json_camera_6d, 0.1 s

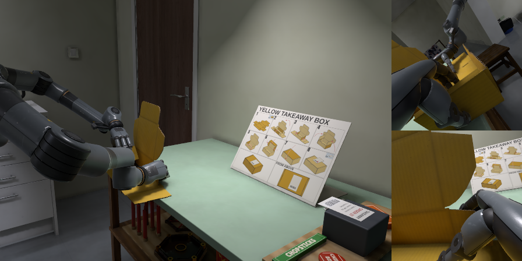R -153 162 1158, -8 33 94, 91 -37 21, 50, tips 22 -18 120, 24 50 122, 6 47 119, -13 53 120. L -325 111 1289, 15 99 -6, -48 13 87, 56, tips 17 -12 124, 27 -84 125, 6 -85 125, -16 -81 121. Base. Camera 1261, 2 -97 -23
{"right": {"position": [-0.153, 0.162, 1.158], "rotation": [-0.417, -0.867, 0.274, 0.905, -0.370, 0.209], "gripper": 0.050, "thumb": [0.022, -0.018, 0.120], "index": [0.024, 0.050, 0.122], "middle": [0.006, 0.047, 0.119], "ring": [-0.013, 0.053, 0.120]}, "left": {"position": [-0.325, 0.111, 1.289], "rotation": [-0.862, 0.098, -0.497, -0.484, 0.129, 0.865], "gripper": 0.056, "thumb": [0.017, -0.012, 0.124], "index": [0.027, -0.084, 0.125], "middle": [0.006, -0.085, 0.125], "ring": [-0.016, -0.081, 0.121]}, "base": [0.000, 0.000, 0.000]}

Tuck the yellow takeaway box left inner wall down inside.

{"right": {"position": [-0.154, 0.167, 1.158], "rotation": [-0.428, -0.860, 0.276, 0.901, -0.383, 0.203], "gripper": 0.035, "thumb": [0.016, -0.014, 0.122], "index": [0.023, 0.046, 0.120], "middle": [0.006, 0.043, 0.117], "ring": [-0.013, 0.054, 0.120]}, "left": {"position": [-0.325, 0.116, 1.291], "rotation": [-0.862, 0.099, -0.497, -0.497, 0.032, 0.867], "gripper": 0.048, "thumb": [0.017, -0.016, 0.124], "index": [0.027, -0.079, 0.125], "middle": [0.006, -0.081, 0.125], "ring": [-0.016, -0.080, 0.121]}, "base": [0.000, 0.000, 0.000]}
